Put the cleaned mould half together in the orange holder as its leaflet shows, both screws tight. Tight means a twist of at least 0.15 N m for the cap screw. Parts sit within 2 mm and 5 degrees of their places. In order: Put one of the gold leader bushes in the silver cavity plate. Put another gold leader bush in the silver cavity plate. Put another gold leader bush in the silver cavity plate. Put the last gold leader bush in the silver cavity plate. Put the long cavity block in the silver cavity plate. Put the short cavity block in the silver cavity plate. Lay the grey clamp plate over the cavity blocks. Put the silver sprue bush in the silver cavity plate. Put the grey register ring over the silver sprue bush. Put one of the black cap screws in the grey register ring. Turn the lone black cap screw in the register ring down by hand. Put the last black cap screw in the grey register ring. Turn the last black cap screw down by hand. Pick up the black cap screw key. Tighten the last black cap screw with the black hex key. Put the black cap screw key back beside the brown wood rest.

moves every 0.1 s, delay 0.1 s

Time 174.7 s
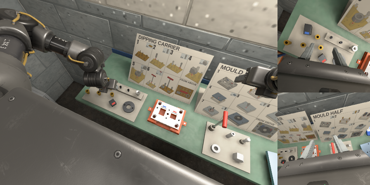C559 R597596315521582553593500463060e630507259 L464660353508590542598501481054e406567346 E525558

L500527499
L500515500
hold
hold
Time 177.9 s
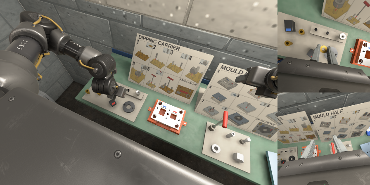C559 R597596315521582553593500463060e630507259 L481659342518590539591499459022e419571350 E525558

L548500472500517500500e558506506
L548500471500516500500
L547500472500516500500
L547500472500516500500
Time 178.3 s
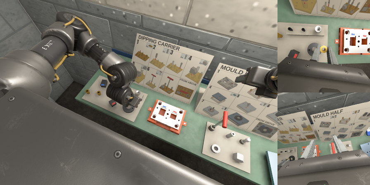C559 R597596315521582553593500463060e630507259 L501659330526590534579500439022e443574353 E525558

L544502473499516499500
L538504477499514499500
L531508481500511499500
L523511485500508500500
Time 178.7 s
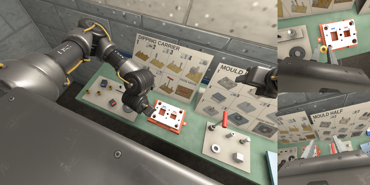C559 R597596315521582553593500463060e630507259 L519661320533591527564499423022e460578351 E525558

L516513490500506500500
L510513494500504500500
L504512497
L501510499
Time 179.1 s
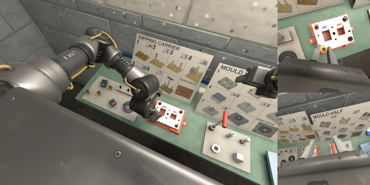C559 R597596315521582553593500463060e630507259 L525666316535591524557500418022e465584348 E525558

L500507500
L500503500
hold
hold
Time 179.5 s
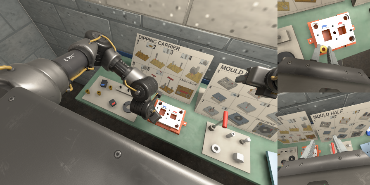C559 R597596315521582553593500463060e630507259 L525669316535591524557500418022e463587347 E525558

hold
hold
hold
L500504500
